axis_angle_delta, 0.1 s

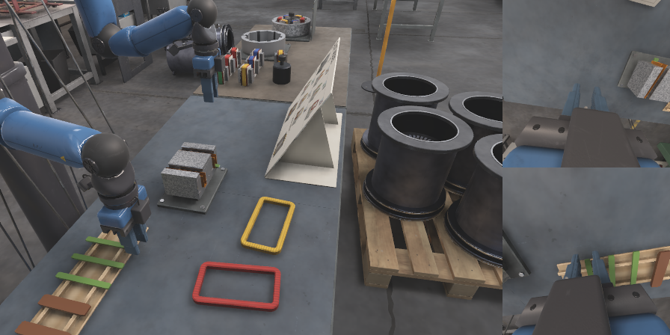R 333 -298 39, 0 0 -100, -14 -99 0, 25. L 413 148 167, 0 0 -100, -13 -99 0, 25. Base. Camera 640 -744 583, -10 79 -60, 99 11 -3

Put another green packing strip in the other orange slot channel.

right position: 0.0 0.0 -1.0; rotation: -0.28 -0.95 -0.12 0.1
left rotation: -0.61 -0.79 0.04 0.1
base: 0.0 0.0 0.0
